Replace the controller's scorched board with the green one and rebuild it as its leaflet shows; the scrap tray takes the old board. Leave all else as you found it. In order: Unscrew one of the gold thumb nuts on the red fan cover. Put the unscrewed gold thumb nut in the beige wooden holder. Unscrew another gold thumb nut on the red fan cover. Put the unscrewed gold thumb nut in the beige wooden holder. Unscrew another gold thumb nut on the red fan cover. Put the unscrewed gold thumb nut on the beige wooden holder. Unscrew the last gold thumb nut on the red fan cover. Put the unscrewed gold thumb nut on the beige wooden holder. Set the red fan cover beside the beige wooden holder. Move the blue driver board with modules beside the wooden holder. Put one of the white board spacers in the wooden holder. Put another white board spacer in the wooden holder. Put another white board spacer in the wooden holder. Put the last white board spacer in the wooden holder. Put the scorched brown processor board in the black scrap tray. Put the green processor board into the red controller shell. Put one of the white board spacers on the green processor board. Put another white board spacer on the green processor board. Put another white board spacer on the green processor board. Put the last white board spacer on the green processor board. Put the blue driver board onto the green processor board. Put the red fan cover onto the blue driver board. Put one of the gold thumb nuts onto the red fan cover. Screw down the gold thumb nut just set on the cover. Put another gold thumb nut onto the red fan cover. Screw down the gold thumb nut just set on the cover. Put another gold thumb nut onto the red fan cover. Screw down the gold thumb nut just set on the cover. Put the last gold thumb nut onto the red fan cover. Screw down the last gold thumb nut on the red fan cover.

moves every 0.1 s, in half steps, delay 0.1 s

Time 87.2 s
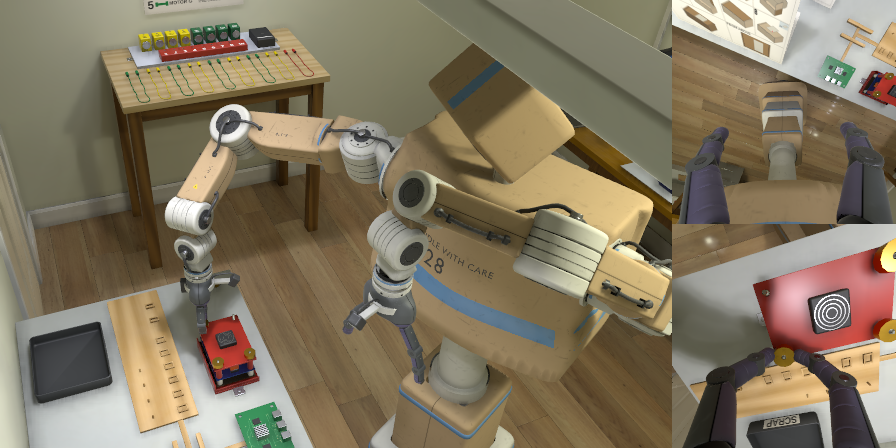C538 R439793526500600500531499405019t500481646i500518646e459687562 L530713440500600500425500566126t500575646i500426647e578634413

R504496499500396500500
R504496499500400500500
R504494499500398500500
R504494499500398500500
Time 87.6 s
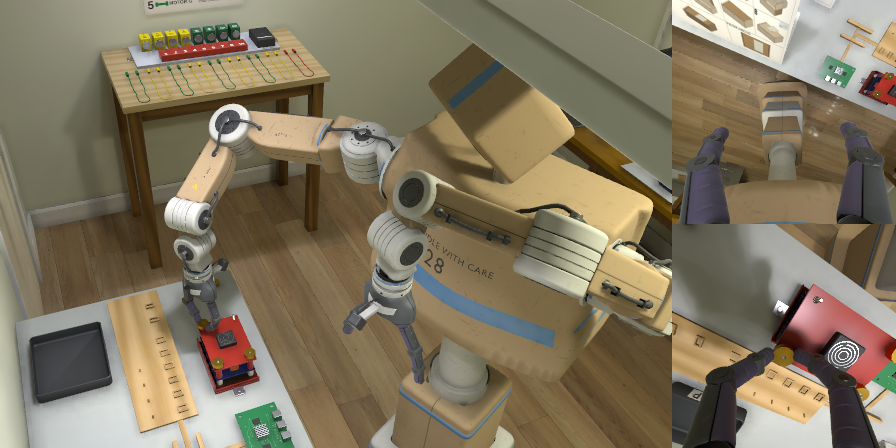C538 R439793526500600500589499455020t500481646i500517646e459687562 L530713440500600500425500566126t500575646i500426647e578634413

R504496499500398500500
R504496499500398500500e495494491
R504494499500396500500
R504494499500398500500
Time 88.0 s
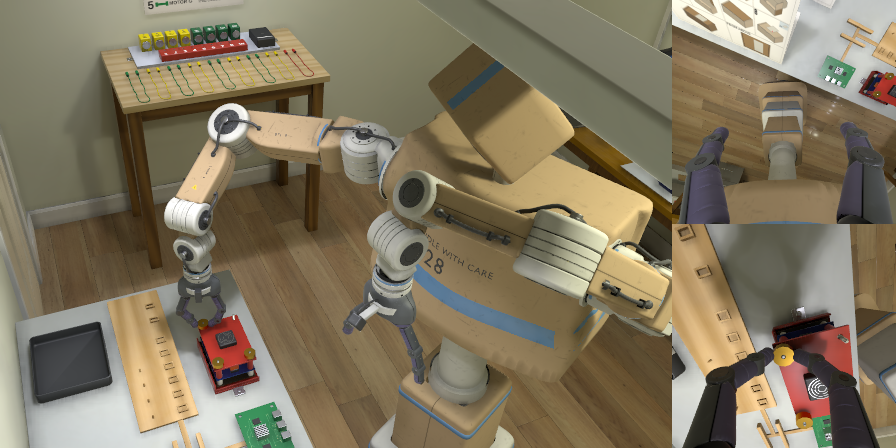C538 R439793526500600500595499531020t500481646i500517646e459686561 L530713440500600500425500566126t500575646i500426647e578634413

R504496499500400500500
R504496499500398500500
R504494499500396500500t500512495i500485494
R504494499500396500500
